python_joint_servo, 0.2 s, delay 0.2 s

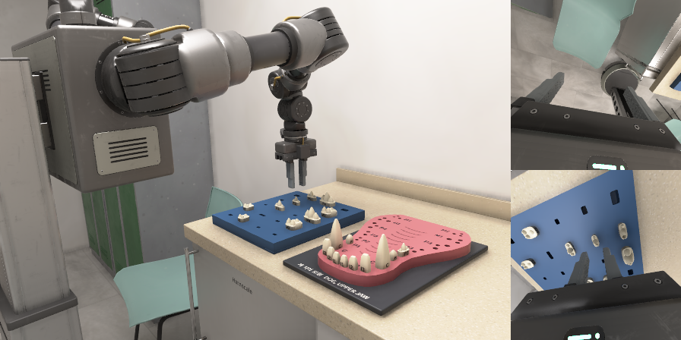R joints 101 6 -117 83 -65 14 -92, 563 -80 96, 0 0 -100, 98 -18 0, 27. L joints -23 130 19 118 -63 27 140, 414 458 268, 0 0 -100, 0 -100 0, 110. Torso joints 813. Base. Camera -233 -853 400, 62 75 -23, 76 -65 -5
right.servo_j([1.771, 0.099, -2.047, 1.443, -1.142, 0.252, -1.608])
right.gripper.move(0.027)
left.servo_j([-0.399, 2.272, 0.331, 2.064, -1.101, 0.475, 2.438])
left.gripper.move(0.110)
torso.move(0.813)
base.move(0.000, 0.000, 0.000)

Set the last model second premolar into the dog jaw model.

right.servo_j([1.759, 0.065, -2.074, 1.405, -1.116, 0.260, -1.722])
